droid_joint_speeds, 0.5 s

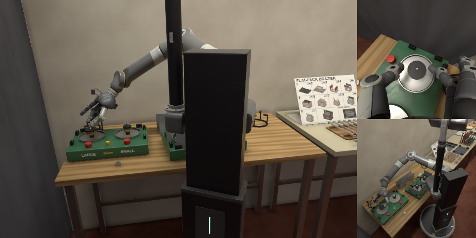R joints -38 72 53 82 -22 36 7, 123 717 153, -54 43 -73, 61 79 1, 62, tips 0 -44 176, 30 106 171, 0 41 178, -30 105 171. Torso joints 909. Base. Camera -921 -193 656, 87 35 -36, 36 -93 -3

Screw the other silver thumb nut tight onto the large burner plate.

[-0.08, -0.31, -0.04, 0.20, -0.25, 0.37, -0.11, 0.58, 0.000, 0.000, 0.000, 0.000, 0.017, -0.015, 0.000, 0.000, 0.000, 0.000, 0.022, -0.018, -0.003, 0.000, 0.000, 0.000]
